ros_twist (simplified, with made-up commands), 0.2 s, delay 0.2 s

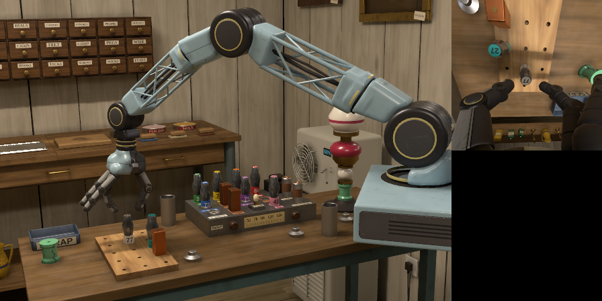R 901 -147 141, 4 3 -100, 75 66 5, 50, tips 0 -38 176, 30 125 157, 0 36 178, -30 125 157. Base. Camera 44 1346 669, 33 -92 -21, -94 -33 -3

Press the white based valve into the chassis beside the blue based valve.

twist: {linear: {x: 0.001, y: 0.000, z: -0.036}, angular: {x: -0.01, y: 0.04, z: 0.00}}
gripper: {position: 0.048}
thumb: {thumb_x: 0.000, thumb_y: 0.011, thumb_z: 0.001}
index: {index_x: 0.000, index_y: 0.000, index_z: 0.000}
middle: {middle_x: 0.000, middle_y: -0.011, middle_z: 0.000}
ring: {ring_x: 0.000, ring_y: 0.000, ring_z: 0.000}
cmd_vel: {linear: {x: 0.000, y: 0.000}, angular: {z: 0.00}}
